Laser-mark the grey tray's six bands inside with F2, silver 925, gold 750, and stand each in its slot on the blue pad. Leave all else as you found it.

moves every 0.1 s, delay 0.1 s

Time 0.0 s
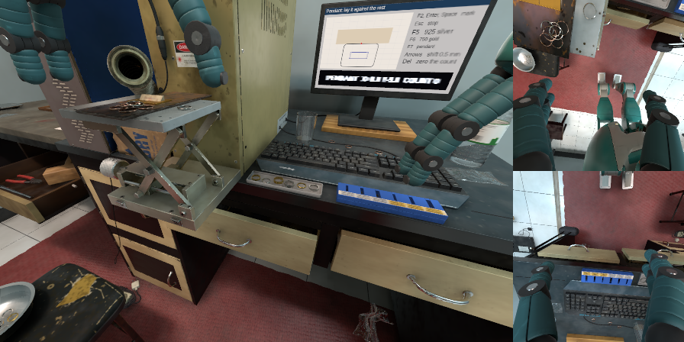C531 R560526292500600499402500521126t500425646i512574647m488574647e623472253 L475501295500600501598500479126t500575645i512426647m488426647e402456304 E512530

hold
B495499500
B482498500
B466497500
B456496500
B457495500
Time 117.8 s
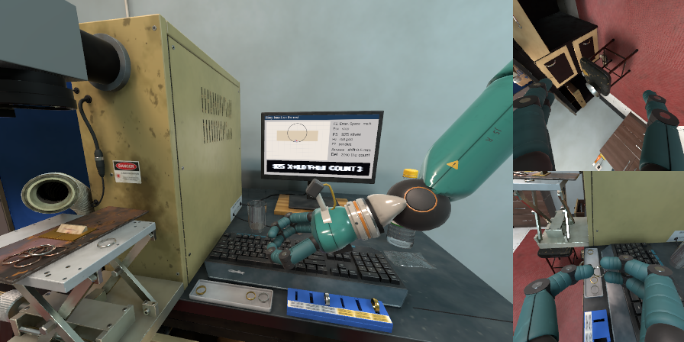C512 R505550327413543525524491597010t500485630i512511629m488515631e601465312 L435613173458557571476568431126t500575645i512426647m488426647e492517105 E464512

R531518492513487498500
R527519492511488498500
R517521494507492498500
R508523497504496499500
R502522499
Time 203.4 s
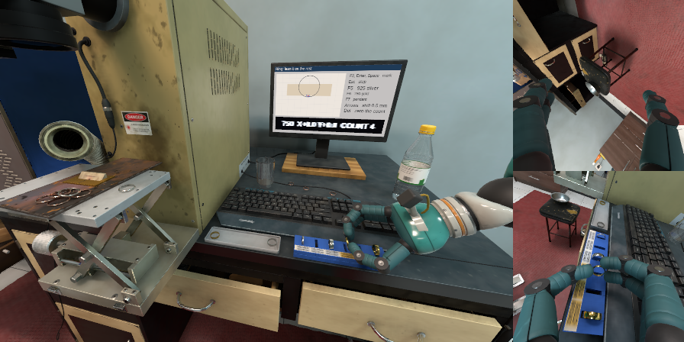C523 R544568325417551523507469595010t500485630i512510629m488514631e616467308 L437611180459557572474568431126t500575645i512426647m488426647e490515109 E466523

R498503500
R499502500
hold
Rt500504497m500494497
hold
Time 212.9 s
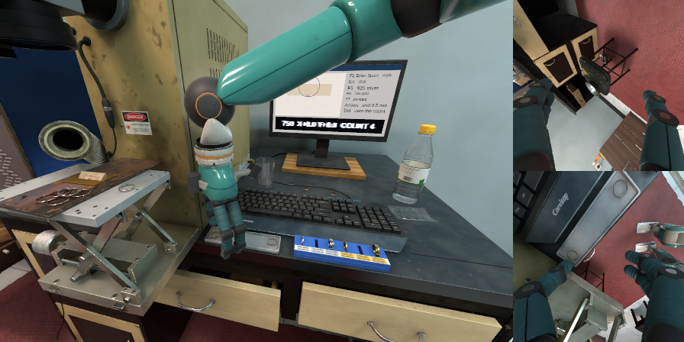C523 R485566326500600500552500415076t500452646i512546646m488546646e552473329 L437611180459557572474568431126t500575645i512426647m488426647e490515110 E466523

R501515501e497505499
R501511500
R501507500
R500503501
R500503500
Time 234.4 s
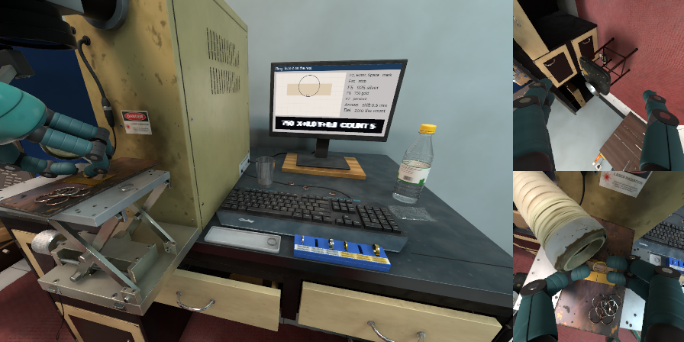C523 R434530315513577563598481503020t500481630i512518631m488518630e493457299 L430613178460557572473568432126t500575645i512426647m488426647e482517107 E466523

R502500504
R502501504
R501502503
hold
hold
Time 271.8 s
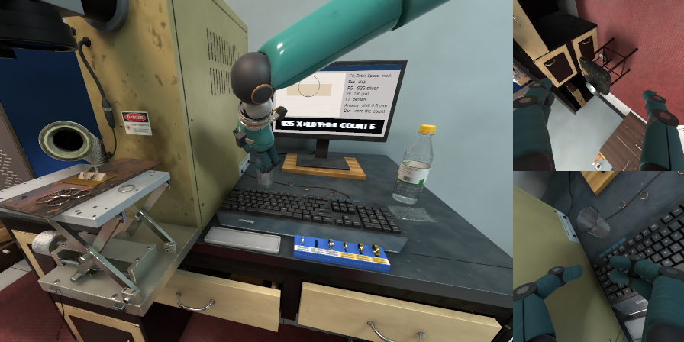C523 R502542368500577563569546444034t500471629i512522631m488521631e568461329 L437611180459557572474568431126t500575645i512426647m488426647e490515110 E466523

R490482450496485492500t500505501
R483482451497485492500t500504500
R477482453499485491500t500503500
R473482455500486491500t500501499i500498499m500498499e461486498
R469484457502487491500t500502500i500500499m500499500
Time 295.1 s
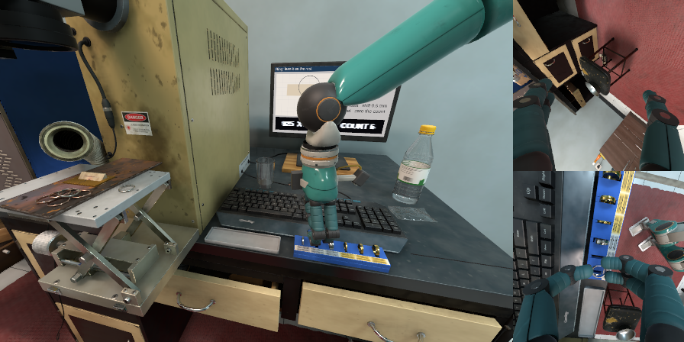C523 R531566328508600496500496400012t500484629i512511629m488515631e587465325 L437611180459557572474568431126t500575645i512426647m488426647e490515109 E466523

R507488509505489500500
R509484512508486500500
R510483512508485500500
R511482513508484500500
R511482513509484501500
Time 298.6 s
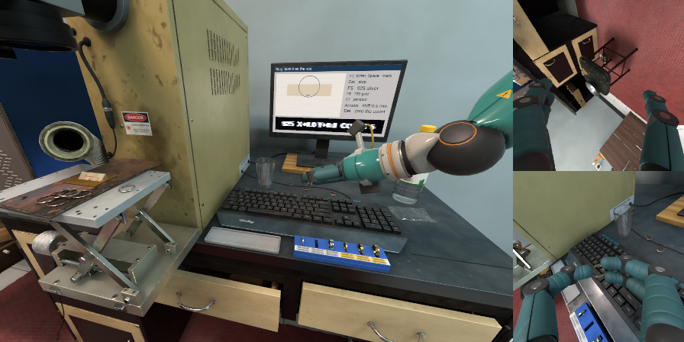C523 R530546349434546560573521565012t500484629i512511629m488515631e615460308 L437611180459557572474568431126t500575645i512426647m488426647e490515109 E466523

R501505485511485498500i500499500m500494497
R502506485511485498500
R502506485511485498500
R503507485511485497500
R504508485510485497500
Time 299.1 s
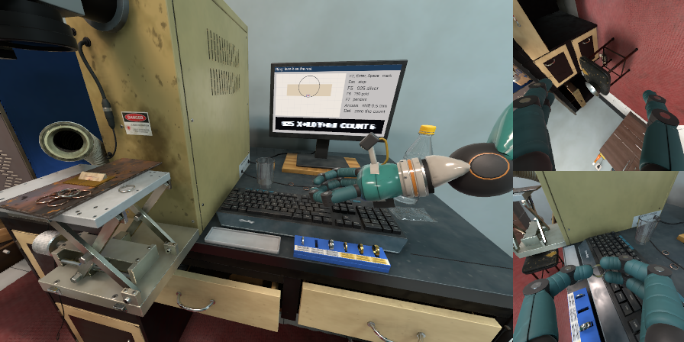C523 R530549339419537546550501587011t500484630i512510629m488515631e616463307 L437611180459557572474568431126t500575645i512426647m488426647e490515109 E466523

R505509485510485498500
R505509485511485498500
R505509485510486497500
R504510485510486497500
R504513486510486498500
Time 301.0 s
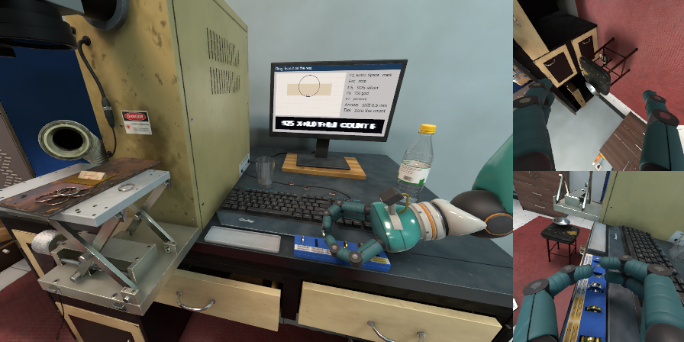C523 R527567324408534521512472595011t500484630i512510629m488515631e605477308 L430613178460557572473568432126t500575645i512426647m488426647e482517107 E466523

R494504503
R496504501
R497504501
R498504501500501500500
R498503500
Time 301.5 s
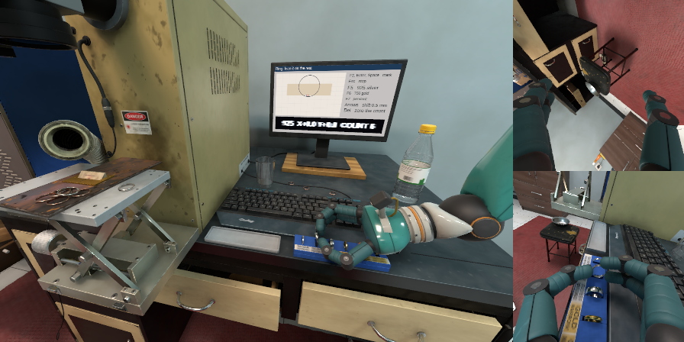C523 R524569325408534521512472595011t500484630i512510629m488515631e604479309 L430613178460557572473568432126t500575645i512426647m488426647e482517107 E466523

hold
hold
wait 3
R500501500
R499501500
hold
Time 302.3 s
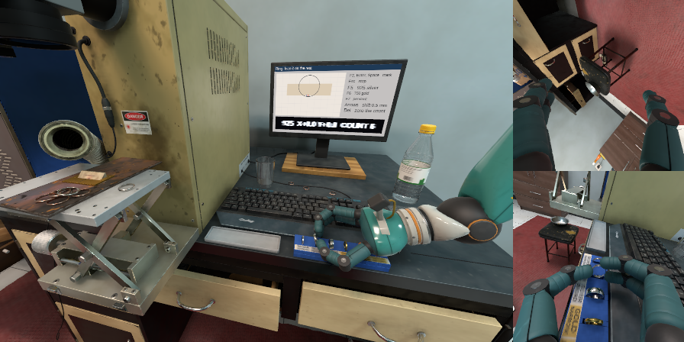C523 R523570325408534522512472595011t500484630i512510629m488515631e603480309 L430613178460557572473568432126t500575645i512426647m488426647e482517107 E466523

hold
hold
R499501501
hold
hold
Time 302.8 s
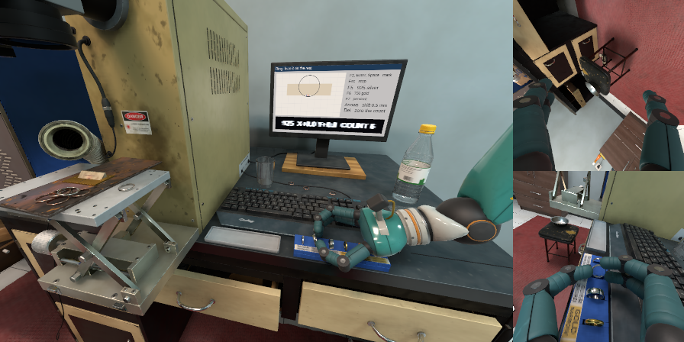C523 R523571325408534522512472595011t500484630i512510629m488515631e603481310 L430613178460557572473568432126t500575645i512426647m488426647e482517107 E466523

hold
hold
R500501500
hold
hold
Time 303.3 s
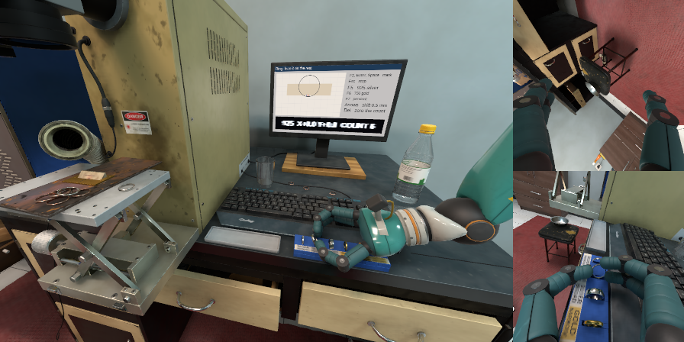C523 R523571325408534522512472595011t500484630i512510629m488515631e603481310 L430613178460557572473568432126t500575645i512426647m488426647e482517107 E466523

hold
hold
hold
R501500500
hold
R501500500
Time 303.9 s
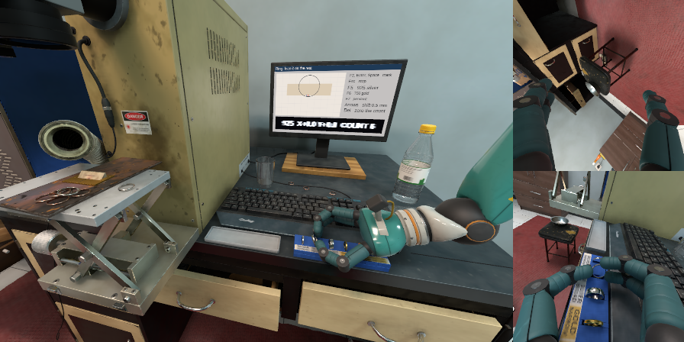C523 R523571325408534522512472595011t500484630i512510629m488515631e603481310 L430613178460557572473568432126t500575645i512426647m488426647e482517107 E466523

hold
hold
hold
hold
R501500499
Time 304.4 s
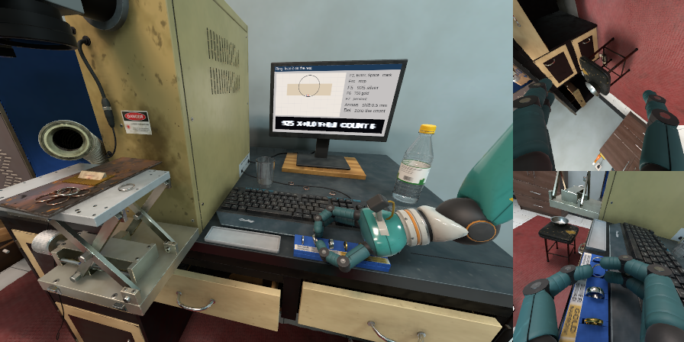C523 R523571325408534522512472595011t500484630i512510629m488515631e603481310 L430613178460557572473568432126t500575645i512426647m488426647e482517107 E466523

hold
R501500500
hold
hold
hold
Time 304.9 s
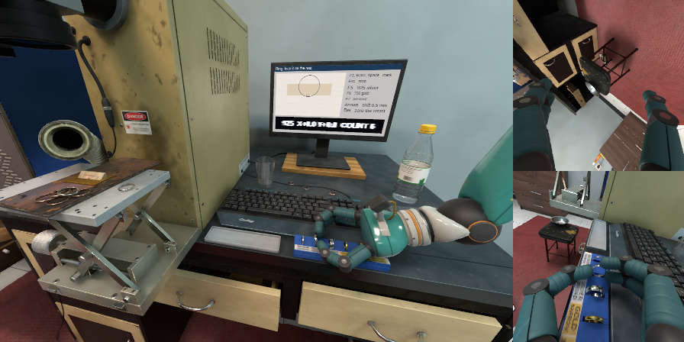C523 R524571325408534522512472595011t500484630i512510629m488515631e603481309 L430613178460557572473568432126t500575645i512426647m488426647e482517107 E466523

R501500500
R502500499
R502500499
hold
R501500500
hold
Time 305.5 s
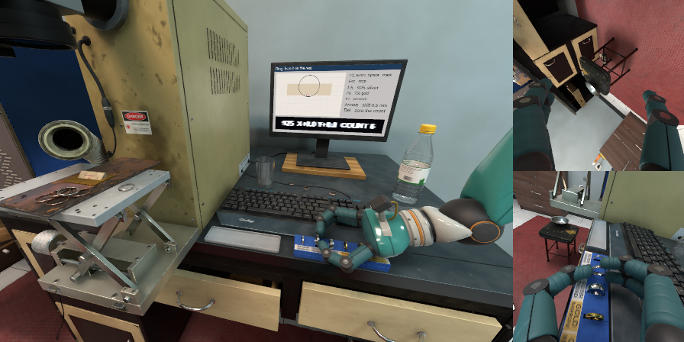C523 R524571325408534522512472595011t500484630i512510629m488515631e604480309 L430613178460557572473568432126t500575645i512426647m488426647e482517107 E466523

hold
hold
hold
Rt500502499m500497498
Rt500501500m500499500
Rt500498500i500502500m500502500
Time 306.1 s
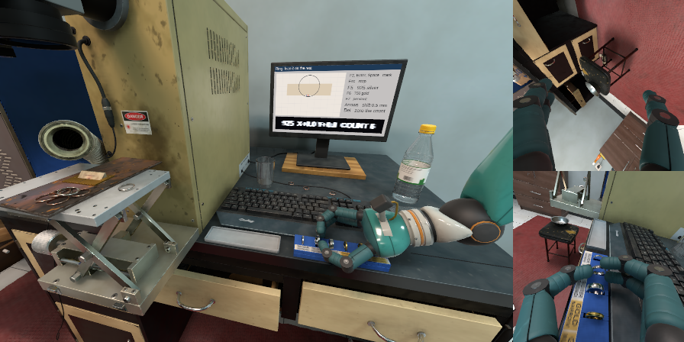C523 R525571325408534522512472595011t500484630i512510629m488515631e604480309 L430613178460557572473568432126t500575645i512426647m488426647e482517107 E466523

Rt500497500i500503500m500503500
Rt500496500i500504500m500504500
Ri500506501m500502500
hold
hold
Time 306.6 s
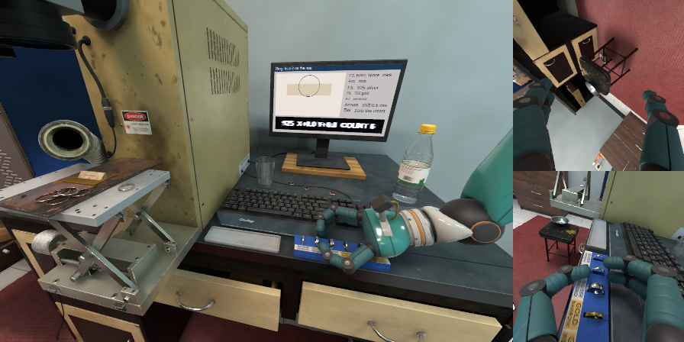C523 R525571325408534522512472595019t500481630i512515629m488518631e604480309 L430613178460557572473568432126t500575645i512426647m488426647e482517107 E466523

R500498500
R501494500
R502489499
R503487499i500501501
R504487499
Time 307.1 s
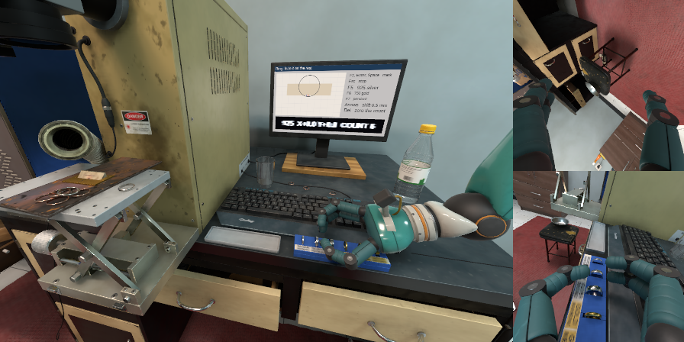C523 R525567325409534522513472595020t500480630i512517630m488518631e605478308 L430613178460557572473568432126t500575645i512426647m488426647e482517107 E466523

R505488499
R504491499
Rt500501500m500500499
R500499500
hold
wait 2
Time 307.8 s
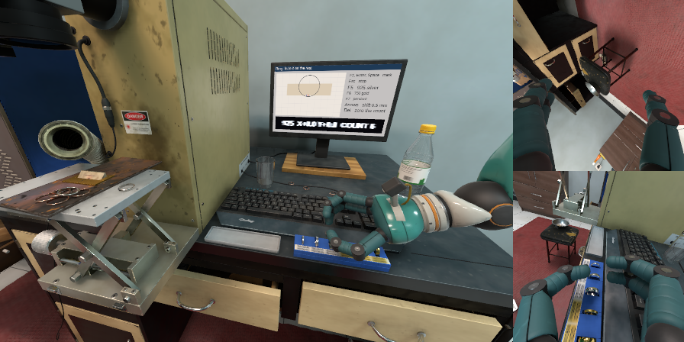C523 R527563324408534522512472595020t500481630i512518631m488518630e607473307 L430613178460557572473568432126t500575645i512426647m488426647e482517107 E466523

R504492499t500491500i500509500m500508500
R507483498t500490501i500510500m500510500
R510476498
R511473498t500496500
R510475498i500502500
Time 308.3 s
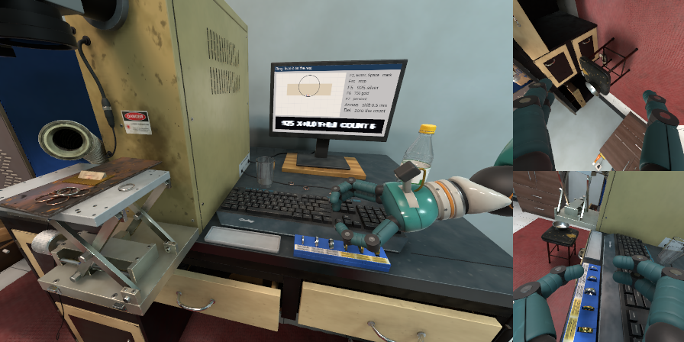C523 R530555324409534522513472595038t500472631i512527631m488527630e610467303 L430613178460557572473568432126t500575645i512426647m488426647e482517107 E466523

R508480498t500499499
R504489499
hold
hold
hold
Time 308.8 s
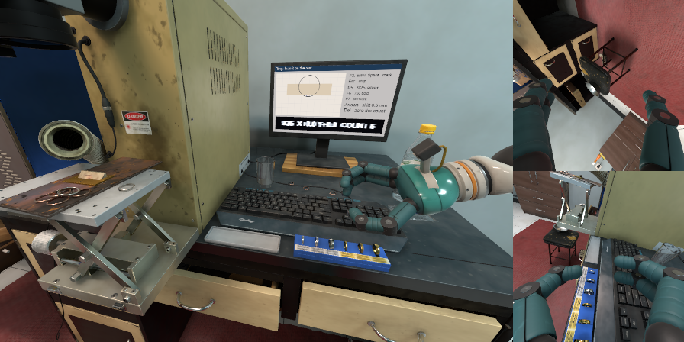C523 R533548323409534522512472595041t500471629i512528631m488528630e614459298 L430613178460557572473568431126t500575645i512426647m488426647e482517107 E466523

hold
hold
hold
hold
hold
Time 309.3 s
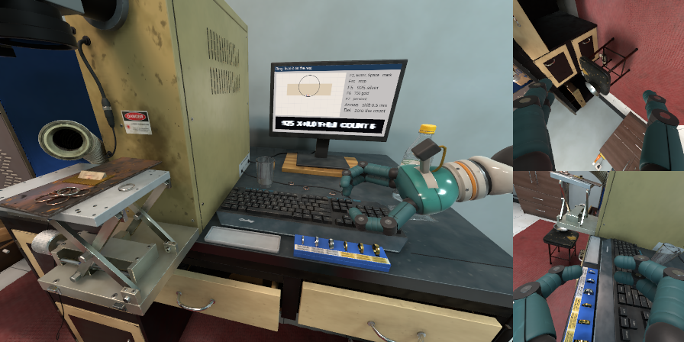C523 R533548323408534522512472595041t500471629i512528631m488528630e614459298 L430613178460557572473568432126t500575645i512426647m488426647e482517107 E466523

done
